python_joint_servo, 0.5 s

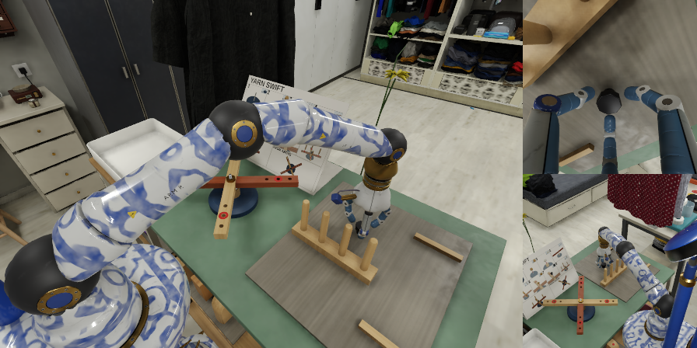R joints 11 62 -24 56 23 67 -55, 634 -228 859, 0 0 -100, 92 39 0, 48, tips 0 -32 147, 27 16 146, -28 16 146. Torso joints 517. Base. Camera 127 -372 1419, 54 56 -63, 70 -72 -4
arm.servo_j([0.193, 1.075, -0.413, 0.971, 0.393, 1.162, -0.962])
arm.gripper.move(0.048)
arm.move_thumb(0.000, -0.032, 0.147)
arm.move_index(0.027, 0.016, 0.146)
arm.move_middle(-0.028, 0.016, 0.146)
torso.move(0.517)
base.move(0.000, 0.000, 0.000)

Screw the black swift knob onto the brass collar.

arm.gripper.move(0.032)
arm.move_thumb(0.000, -0.023, 0.147)
arm.move_index(0.020, 0.012, 0.146)
arm.move_middle(-0.021, 0.012, 0.146)
